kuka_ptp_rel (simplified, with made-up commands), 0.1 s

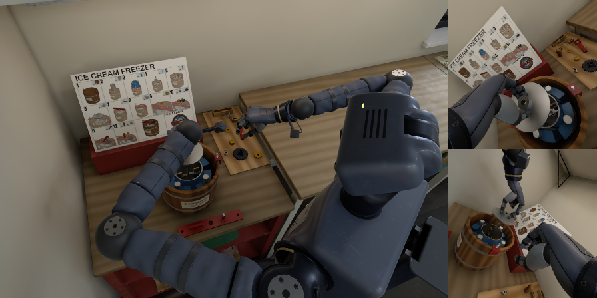R joints 107 84 -122 138 34 -25 52, 450 -200 303, 35 24 -90, 74 52 43, 6, tips 15 32 125, 15 62 126, 6 44 74, -10 40 66, -22 39 59. L joints 89 22 -91 98 60 -65 53, 559 -28 284, -1 0 -100, -87 50 1, 22, tips 15 -27 124, 23 -65 125, 5 -64 125, -10 -43 56, -22 -41 51. Torso joints 733. Base. Camera 105 395 1063, 36 -51 -78, -77 -64 6

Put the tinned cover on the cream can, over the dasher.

R: PTP_REL {A1 -0.13, A2 0.06, A3 -0.02, A4 -0.03, A5 -0.17, A6 0.11, A7 0.04}
R: GRIP(6.3)
L: PTP_REL {A1 -1.18, A2 -0.27, A3 -0.80, A4 -0.46, A5 -1.48, A6 0.98, A7 0.51}
L: GRIP(7.4)
